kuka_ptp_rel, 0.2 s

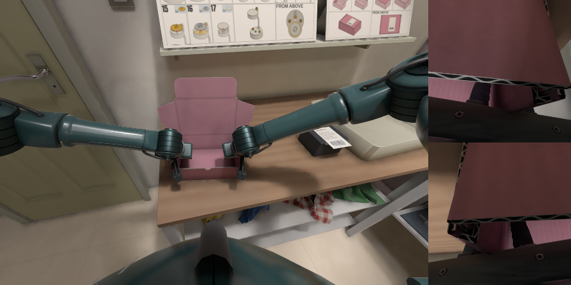R joints 103 20 -128 104 -126 57 -87, 525 -88 28, 56 -3 -83, -12 98 -12, 24. L joints 91 32 -113 108 -134 72 -88, 518 136 28, 57 12 -81, -6 99 11, 20. Torso joints 296. Base. Head 0 43. Camera 107 0 470, 74 0 -68, 0 -100 0

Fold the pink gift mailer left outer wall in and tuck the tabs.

R: PTP_REL {A1 0.02, A2 -0.01, A3 0.01, A4 -0.01, A5 0.05, A6 0.00, A7 -0.03}
L: PTP_REL {A1 -0.25, A2 -0.04, A3 -0.13, A4 -0.18, A5 -0.12, A6 -0.23, A7 0.11}
L: GRIP(23.6)
